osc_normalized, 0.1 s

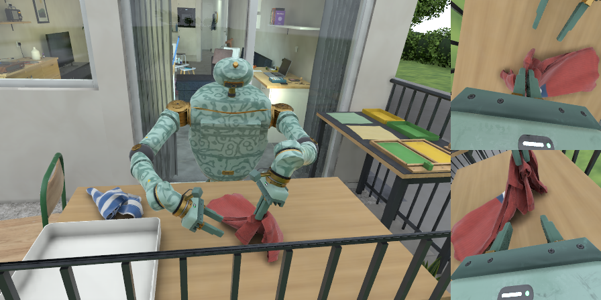R 669 -60 862, 0 84 -54, 100 0 0, 59. L 686 59 921, 7 -33 -94, -98 -18 -1, 5. Base. Camera 1360 -95 1461, -90 6 -43, 4 100 4

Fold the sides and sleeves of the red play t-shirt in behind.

[0.017, 0.036, -0.005, -0.015, -0.001, -0.001, 0.10, 0.000, 0.000, 0.000, 0.000, 0.000, 0.000, 0.94, 0.000, 0.000, 0.000]
